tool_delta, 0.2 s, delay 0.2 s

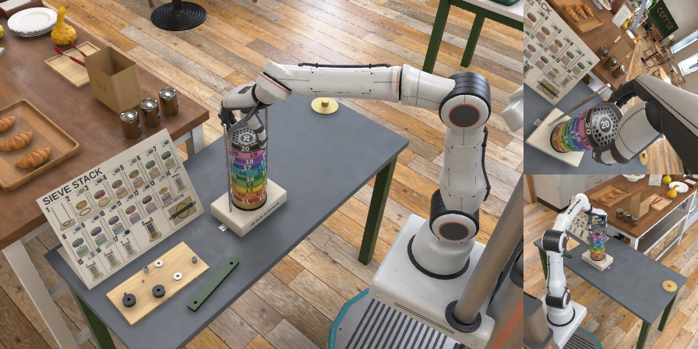R -47 982 1114, 12 99 12, -72 0 69, 99, tips 22 6 177, 34 126 178, 9 126 178, -14 61 79, -31 59 72. Base. Camera 1303, 0 72 70, 100 0 0

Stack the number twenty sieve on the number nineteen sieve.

R500500503500500499486t500499500i500499500m500499500r500500500l501500500 B500500500
